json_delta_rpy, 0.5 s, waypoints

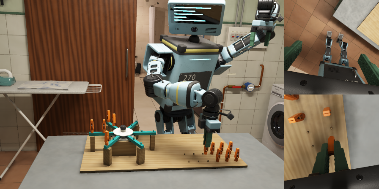R 584 -327 961, 0 0 -100, 94 -33 0, 11. L 404 154 1373, 0 0 -100, 0 -100 0, 110. Base. Camera 1293 -1052 1445, -84 47 -27, 47 88 4

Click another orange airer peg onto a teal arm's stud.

{"right": {"position": {"x": -84.8, "y": -161.7, "z": 57.5}, "rotation": {"roll": -0.1, "pitch": 0.1, "yaw": 25.7}, "grip": 0.00}, "left": {"position": {"x": -0.1, "y": -0.4, "z": 0.1}}}
